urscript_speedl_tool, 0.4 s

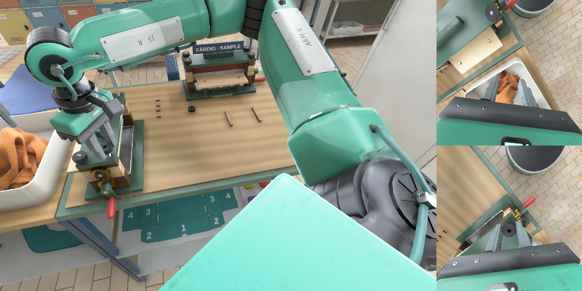R -253 359 323, -2 100 0, -30 -1 -95, 29. L -450 297 321, 0 100 0, -51 0 -86, 40. Base. Head -44 47. Camera 534, 0 74 68, 100 0 0

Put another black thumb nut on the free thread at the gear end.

speedl(in_tool([-0.001, 0.011, 0.000, 0.00, 0.00, 0.00]), a=5) # right
rq_move(255) # right
speedl(in_tool([0.000, -0.001, 0.000, 0.00, 0.00, 0.00]), a=5) # left
rq_move(163) # left
set_base([0.000, 0.000, 0.000])
set_head([0.00, 0.00])
